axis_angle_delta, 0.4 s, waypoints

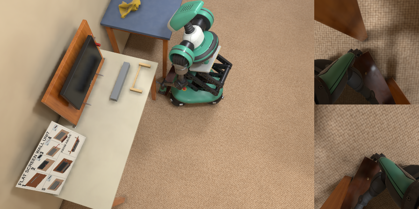R 334 -149 129, 21 72 -67, -3 -68 -73, 96, tips 15 -36 107, 21 130 107, 4 130 108, -12 131 104, -31 125 83. L 329 143 129, 18 -72 -67, 3 -68 73, 96, tips 15 36 106, 21 -129 107, 4 -130 108, -13 -130 104, -31 -125 83. Base. Camera -132 1107 2302, 18 -31 -93, -89 -45 -2

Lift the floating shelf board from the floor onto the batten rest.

right position: -0.7 -0.3 -2.4; rotation: -0.28 0.04 0.96 6.6; thumb: 0.0 0.0 0.0; index: 0.0 0.0 -0.1; middle: 0.0 0.0 0.0; ring: 0.0 0.0 0.1; little: 0.0 0.0 0.0
left position: -0.6 0.4 -2.2; rotation: 0.36 0.01 -0.93 2.4; thumb: -0.1 0.0 0.0; index: 0.0 0.0 0.0; middle: 0.0 0.0 0.0; ring: 0.0 0.1 0.0; little: 0.0 -0.1 0.0
base: 0.0 0.2 0.0
